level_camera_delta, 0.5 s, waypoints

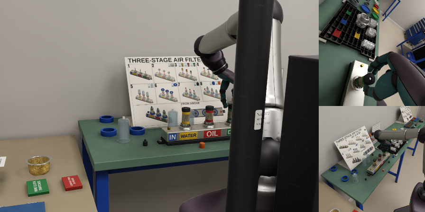R 269 288 1243, -1 100 0, 100 1 4, 34, tips 15 22 124, 23 71 125, 7 71 125, -10 40 64, -22 40 57. Base. Camera 409, 0 23 97, 100 -2 0

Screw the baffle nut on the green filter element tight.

R498499499501367500499t500501500i500500500m500500500r500500502l500500502 B500499500
